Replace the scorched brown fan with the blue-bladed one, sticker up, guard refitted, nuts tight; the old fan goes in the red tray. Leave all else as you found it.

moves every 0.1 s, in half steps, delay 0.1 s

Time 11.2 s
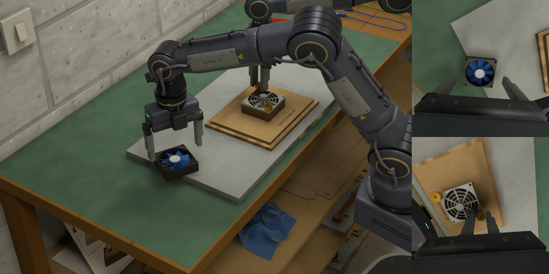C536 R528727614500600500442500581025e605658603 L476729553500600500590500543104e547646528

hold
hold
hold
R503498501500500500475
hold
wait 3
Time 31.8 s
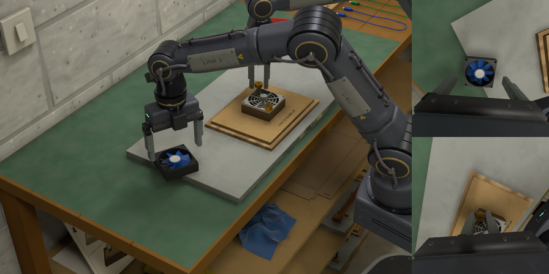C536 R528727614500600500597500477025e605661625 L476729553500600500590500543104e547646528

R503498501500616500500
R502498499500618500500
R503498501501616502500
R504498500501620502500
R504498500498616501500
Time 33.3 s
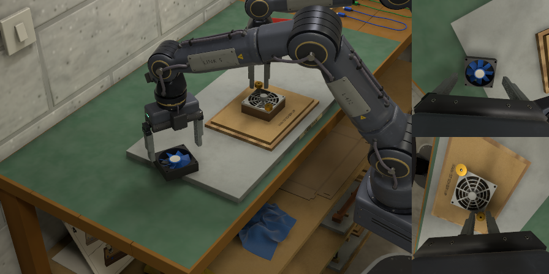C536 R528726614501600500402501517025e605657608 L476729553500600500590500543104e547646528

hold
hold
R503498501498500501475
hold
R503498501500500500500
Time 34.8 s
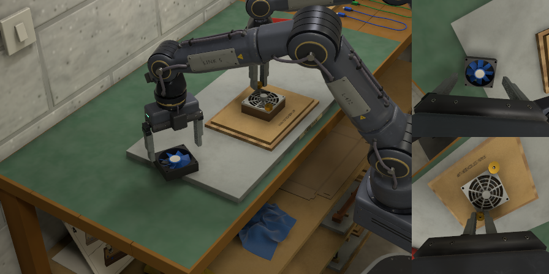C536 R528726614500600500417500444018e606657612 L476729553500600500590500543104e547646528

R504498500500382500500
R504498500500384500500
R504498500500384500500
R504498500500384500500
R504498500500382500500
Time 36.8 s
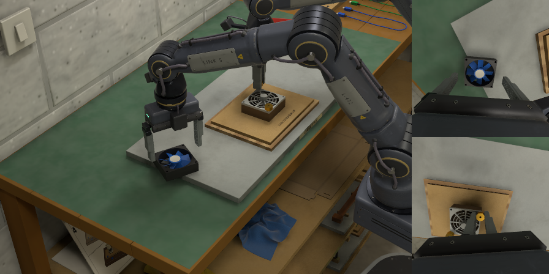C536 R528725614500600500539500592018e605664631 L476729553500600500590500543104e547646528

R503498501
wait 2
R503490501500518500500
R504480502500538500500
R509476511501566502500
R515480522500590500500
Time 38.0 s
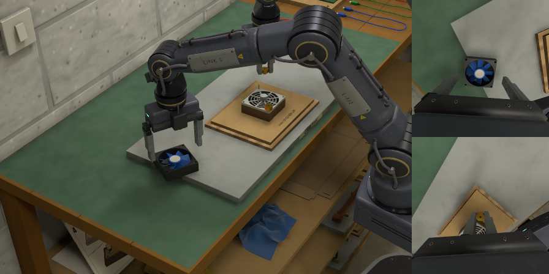C536 R532722624500600500600500508018e610659631 L476729553500600500590500543104e547646528

R505542504500604500500
R503546501500606500500
R503542501500600500500
R504532500500582500500
R503520498500554500500
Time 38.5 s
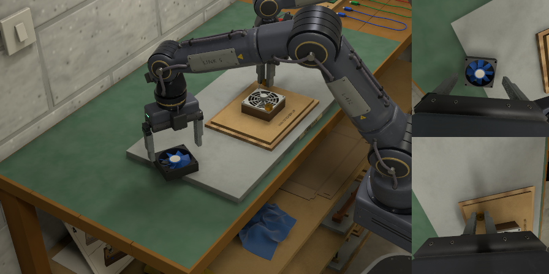C536 R533733626500600500568500426018e610658629 L476729553500600500590500543104e547646528

R502510499500528500500
hold
hold
hold
R503500501501500502516
hold
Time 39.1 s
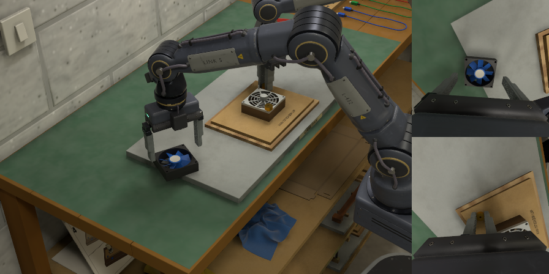C536 R533735625500600500553500415018e609658627 L476729553500600500590500543104e547646528

hold
hold
hold
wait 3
R503478501500516500500
R503460501500534500500
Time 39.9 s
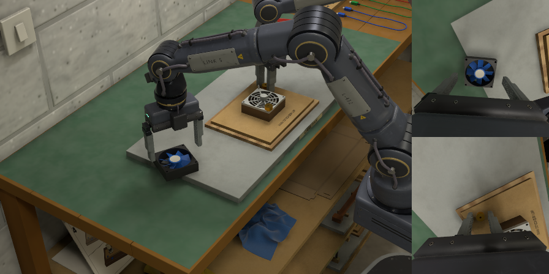C536 R533735625500600500553500415034e610658627 L476729553500600500590500543104e547646528

R503442498500560500500
R502436496500584500500
R502444483500596500500
R503464464500598500500
R500482436500598500500
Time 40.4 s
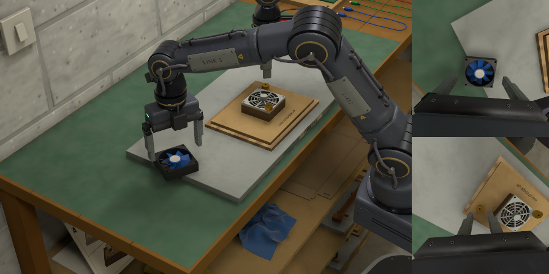C536 R533722624500600500499500400034e611654622 L476729553500600500590500543104e547646528

R500490415500596500500
R500496399500598500500
R501500396498598501500
R501504401498598501500
R500508415500598500500
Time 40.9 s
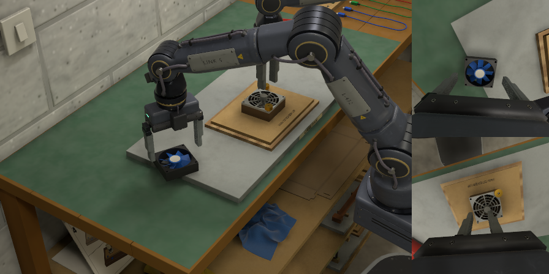C536 R532720603500600500423500436034e610652607 L476729553500600500590500543104e547646528

R500516440500598500500
R502526467500594500500
R503528489499574503500
R502524496500548500500
R503514501500524500500
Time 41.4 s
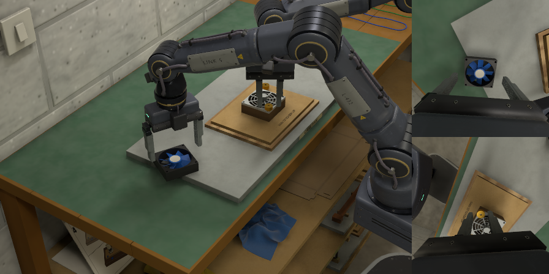C536 R532725589500600500401500511034e610654595 L476729553500600500590500543104e547646528

R502506499500510500500
hold
hold
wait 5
R503500501500500500466
hold
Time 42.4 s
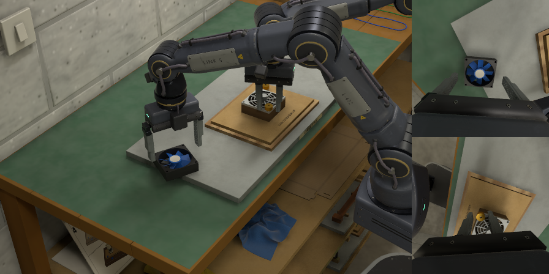C536 R532727589500600500403500522034e609654595 L476729553500600500590500543104e547646528

hold
hold
hold
R504498500500492500500
R504498500500454500500
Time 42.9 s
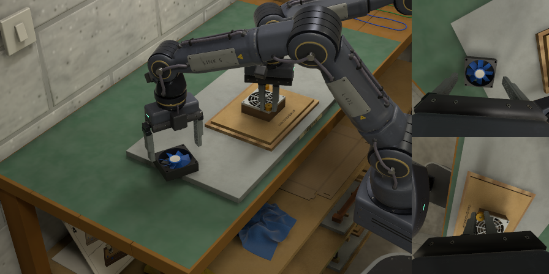C536 R532727589500600500402500522018e609654595 L476729553500600500590500543104e547646528

R504498500500412500500
R504498500498388501500
R504498500498384501500
R504498500500380500500
R504498500500382500500
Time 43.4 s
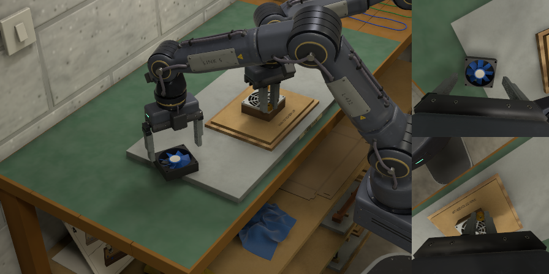C536 R532727589500600500417500444018e609654600 L476729553500600500590500543104e547646528

R504498500500380500500
R504498500500382500500
R504498500500380500500
R504498500500382500500
R504498500500382500500
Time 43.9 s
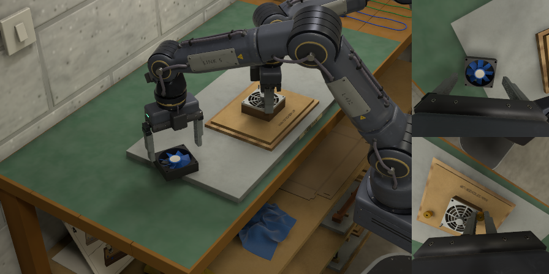C536 R532727589500600500508500400018e608655607 L476729553500600500590500543104e547646528

R504498500500382500500
R504498500500380500500
R504498500500380500500
R504498500500380500500
R504498500500382500500
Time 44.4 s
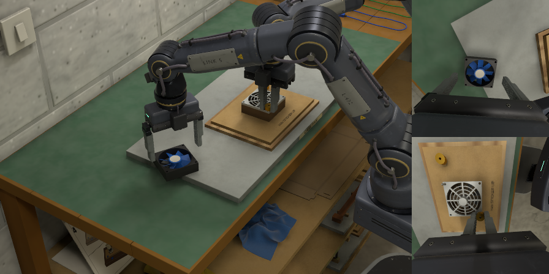C536 R532727589500600500590500457018e606657613 L476729553500600500590500543104e547646528

R504498500500382500500
R504498500500382500500
R504498500500384500500
R503498501500380500500
R503498501500380500500
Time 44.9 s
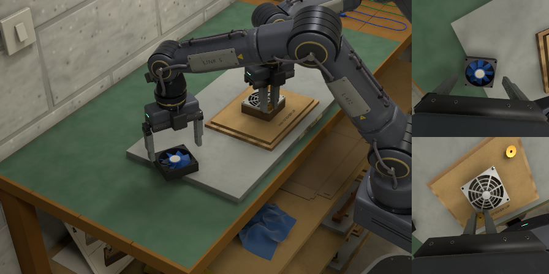C536 R532727589500600500582500557018e604660619 L476729553500600500590500543104e547646528

R503498501500392500500
R503498501500430500500
R503498501500472500500
hold
hold
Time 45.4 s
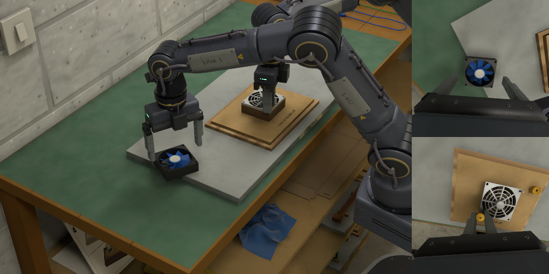C536 R532727589500600500533500595018e603663622 L476729553500600500590500543104e547646528

R503498501500500500510
R503498501500500500507
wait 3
R504500500
R504500500500508500500
R504498500501546502500
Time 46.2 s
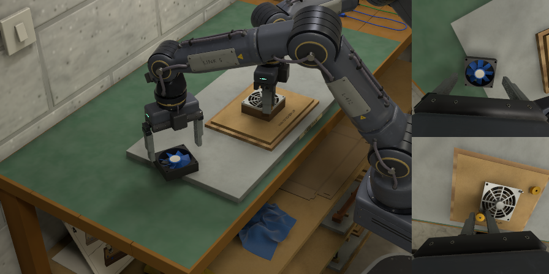C536 R532727589500600500533500595025e603663622 L476729553500600500590500543104e547646528

R502498499501590502500
R502498499500612500500
R502498499498618501500
R503498501500616500500
R504498500500620500500
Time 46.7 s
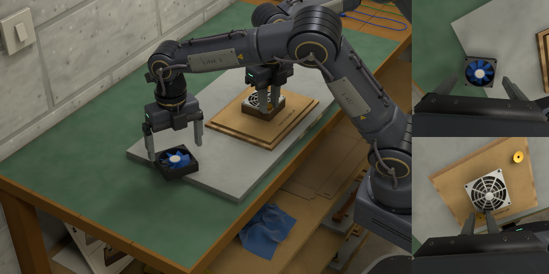C536 R532727589500600500587500550025e604660619 L476729553500600500590500543104e547646528

R502498499500618500500
R502498499500616500500
R503498501500618500500
R504498500500616500500
R504498500500616500500
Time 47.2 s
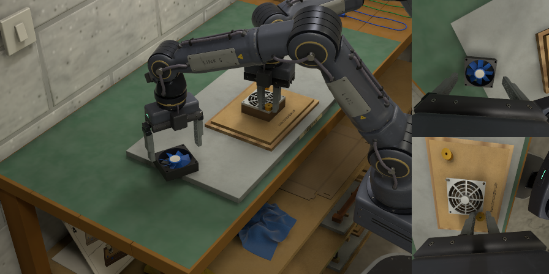C536 R532727589500600500586500448025e606657613 L476729553500600500590500543104e547646528

R502498499500618500500
R503498501500618500500
R503498501500620500500
R503498501500618500500
R503498501500620500500
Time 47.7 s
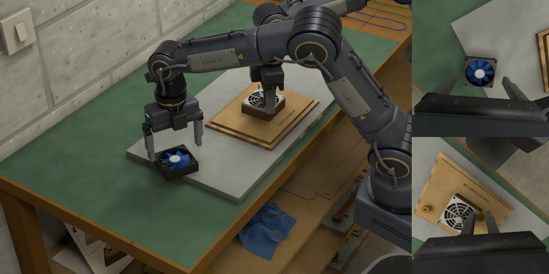C536 R532727589500600500499500400025e608655607 L476729553500600500590500543104e547646528

R504500500500618500500
R503500498500618500500
R502498499501616502500
R502498499501618502500
R503498501500616500500
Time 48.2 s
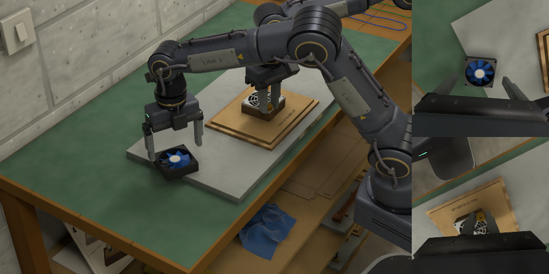C536 R532727589500600500412500452025e609654599 L476729553500600500590500543104e547646528

R503500501498616501500
R503498501498618501500
R503498501500620500500
R503498501500618500500
R502498499500608500500
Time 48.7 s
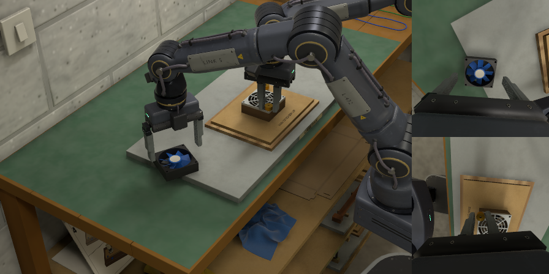C536 R532727589500600500415500552025e609654592 L476729553500600500590500543104e547646528

R504498500500572500500
hold
hold
hold
R503500501500500500475
hold
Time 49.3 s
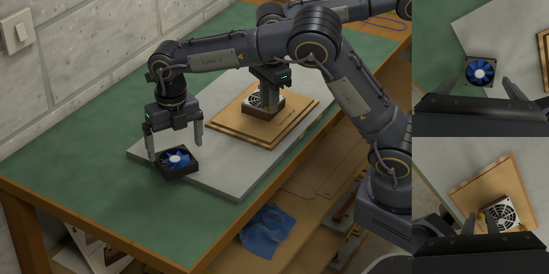C536 R532727589500600500451500587025e610655589 L476729553500600500590500543104e547646528

hold
hold
R502498499
hold
R502498499501476502500
R502498499501430502500
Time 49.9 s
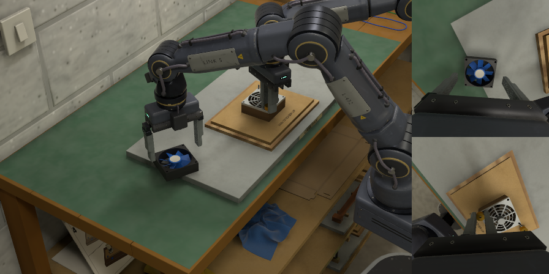C536 R532727589500600500452500587018e609655589 L476729553500600500590500543104e547646528

R502498499500396500500
R502498499500386500500
R503498498500382500500
R504498500500382500500
R504498500500382500500
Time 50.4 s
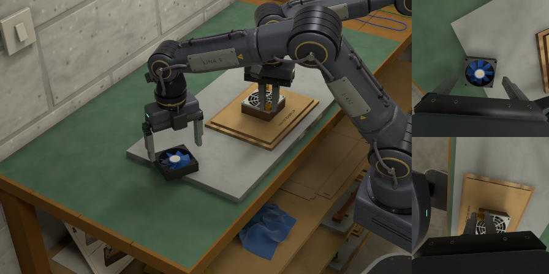C536 R532727590500600500403500523018e609654595 L476729553500600500590500543104e547646528

R504498500500380500500
R504498500500382500500
R504498500499382498500
R506498499499382498500
R506498499500380500500
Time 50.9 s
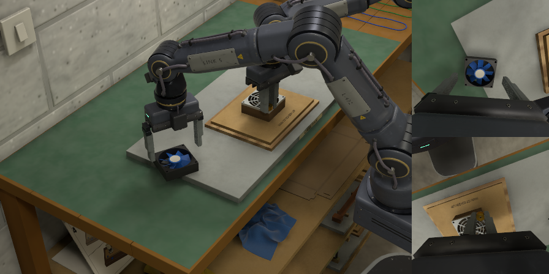C536 R532727589499600500431500428018e608654602 L476729553500600500590500543104e547646528

R506498499500384500500
R507498501500382500500
R507498501501382497500
R505498502502382499500
R505498502502384499500
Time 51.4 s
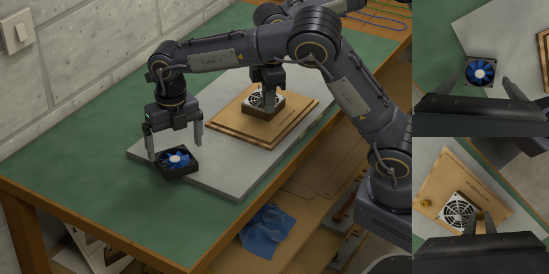C536 R532727589499600500529500404018e607655609 L476729553500600500590500543104e547646528

R505498502502384499500
R505498502500384500500
R505498502500382500500
R505498502502382499500
R504498502502382499500
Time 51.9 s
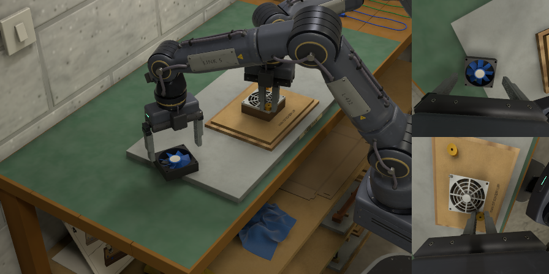C536 R532727589499600500597500477018e606658615 L476729553500600500590500543104e547646528

R504498502500382500500
R504498502500382500500
R504498502500384500500
R504498502500382500500
R503498501500408500500
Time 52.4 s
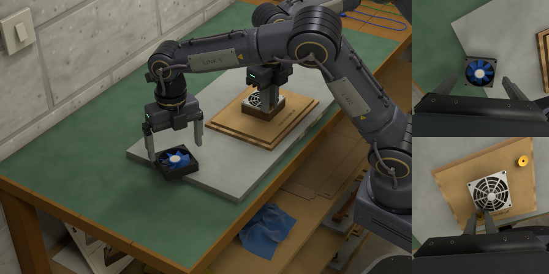C536 R532727589500600500568500573018e604661621 L476729553500600500590500543104e547646528

R503498501500452500500
hold
hold
R503498501501500502510
R503498501501500502507
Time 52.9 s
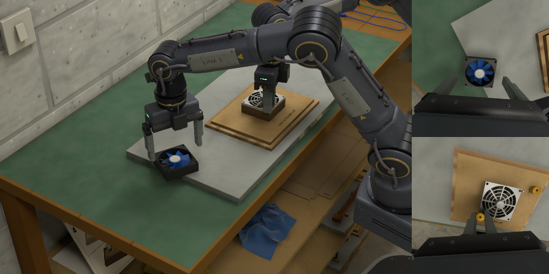C536 R532727589500600500533500595018e603663623 L476729553500600500590500543104e547646528

hold
hold
hold
hold
R503498501500508500500
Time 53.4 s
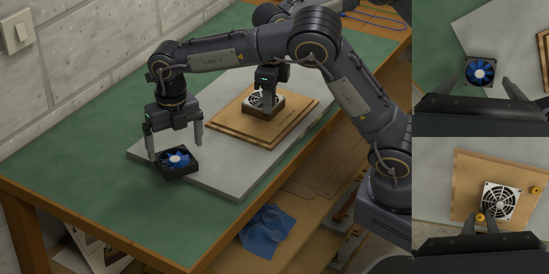C536 R532727589500600500532500595025e603663623 L476729553500600500590500543104e547646528

R503498501500548500500
R502498499500590500500
R503498498500612500500
R503498498500618500500
R504498500500618500500
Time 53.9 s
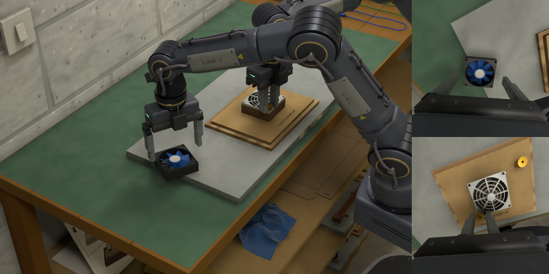C536 R532727589500600500582500558025e604661620 L476729553500600500590500543104e547646528

R502498499498618501500
R503498501498618501500
R503498501500618500500
R503498501500616500500
R502500499500616500500
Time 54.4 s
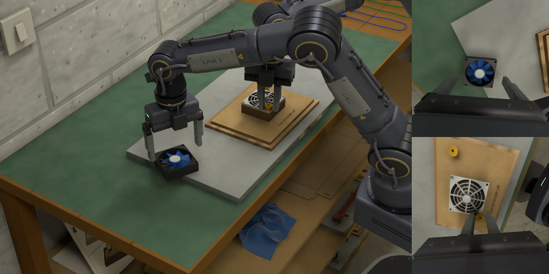C536 R532727590500600500591500458025e606658614 L476729553500600500590500543104e547646528

R504500500500618500500
R503498498500618500500
R503498501500618500500
R503498501500618500500
R503498501500618500500
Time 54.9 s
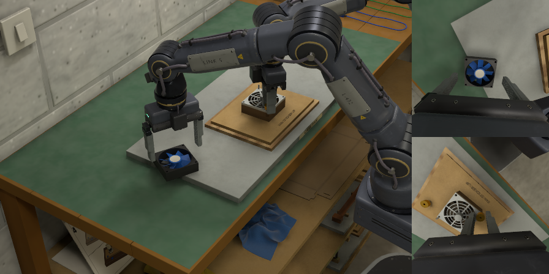C536 R532727589500600500510500400025e607655608 L476729553500600500590500543104e547646528

R503498501500620500500
R503498501498616501500
R503498498498616501500
R502498499500618500500
R502498499500618500500
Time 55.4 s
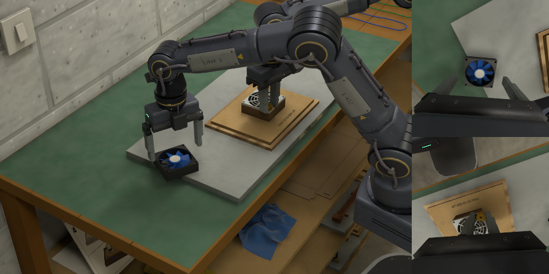C536 R532727589500600500418500443025e609654601 L476729553500600500590500543104e547646528

R503500501500616500500
R504500500500620500500
R504498500500620500500
R503498501500616500500
R503498501500616500500
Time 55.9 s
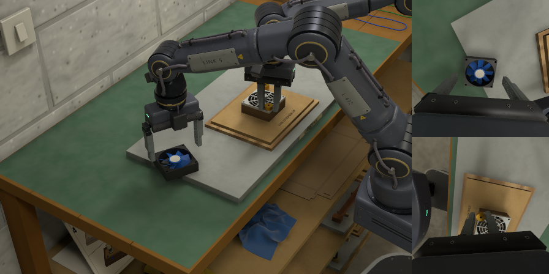C536 R532727589500600500409500542025e609654594 L476729553500600500590500543104e547646528

R503498501500610500500
R502498499501572502500
hold
R503498501500504500500
hold
